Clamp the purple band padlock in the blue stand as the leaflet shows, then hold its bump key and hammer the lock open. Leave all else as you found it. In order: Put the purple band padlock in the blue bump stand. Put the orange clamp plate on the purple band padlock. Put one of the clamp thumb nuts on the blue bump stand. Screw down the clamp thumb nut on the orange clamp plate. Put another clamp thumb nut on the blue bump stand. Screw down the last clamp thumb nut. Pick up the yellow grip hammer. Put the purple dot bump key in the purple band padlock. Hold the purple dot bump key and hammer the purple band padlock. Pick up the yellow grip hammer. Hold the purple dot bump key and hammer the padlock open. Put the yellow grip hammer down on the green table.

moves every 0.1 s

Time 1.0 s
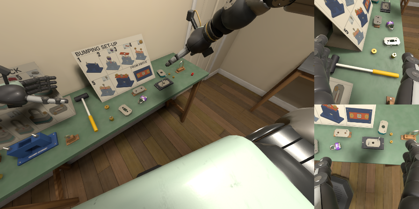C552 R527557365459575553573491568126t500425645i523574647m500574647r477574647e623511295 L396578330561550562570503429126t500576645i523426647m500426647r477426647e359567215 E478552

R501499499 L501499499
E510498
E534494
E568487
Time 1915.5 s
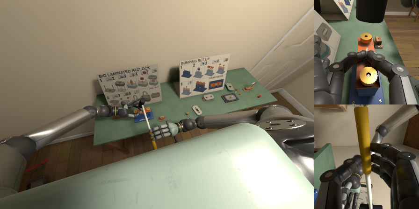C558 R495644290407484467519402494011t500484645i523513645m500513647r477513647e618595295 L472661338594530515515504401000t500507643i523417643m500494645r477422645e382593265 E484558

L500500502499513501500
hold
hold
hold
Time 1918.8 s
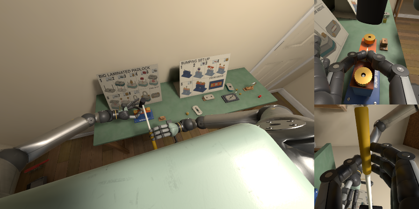C558 R495644290407484467519402494011t500484645i523513646m500513647r477513646e618595295 L472661337589530533534503406000t500508643i523417643m500494645r477422645e378596253 E484558

hold
hold
hold
L500499499
hold
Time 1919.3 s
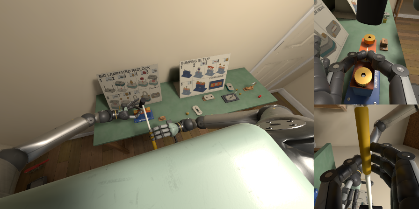C558 R495644290407484467519402494011t500484645i523513646m500513647r477513646e618595295 L472660337589530533534503406000t500508643i523417643m500494645r477422645e378596253 E484558

L499499498
hold
hold
L500499499500506500500
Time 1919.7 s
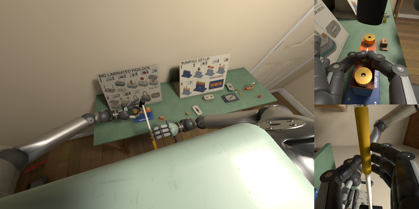C558 R495644290407484467519402494011t500484645i523513646m500513647r477513646e618595295 L472660337589530533534503406000t500508643i523417643m500494645r477422645e378596253 E484558

L499499501500511500500
L499499501499513500500
L499499501499512500500
L500500500500507500500
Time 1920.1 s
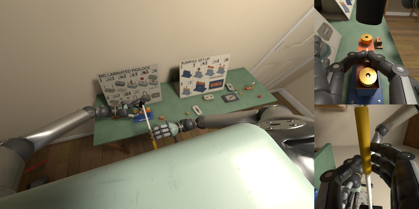C558 R495644290407484467519402494011t500484645i523513646m500513647r477513646e618595295 L472660337594530517517503402000t500508643i523417643m500494645r477422645e381593262 E484558

L500502499
hold
hold
hold
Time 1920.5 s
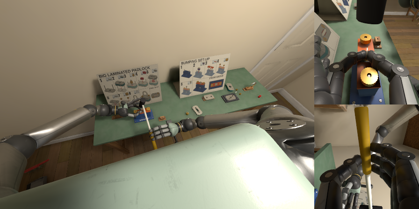C558 R495644290407484467519402494011t500484645i523513646m500513647r477513646e618595295 L472661338594530516515503401000t500507643i523417643m500494645r477422645e382593264 E484558

R501474496507502497500
R500446492515504495500
R490432492520504500500
R480437494520503505500
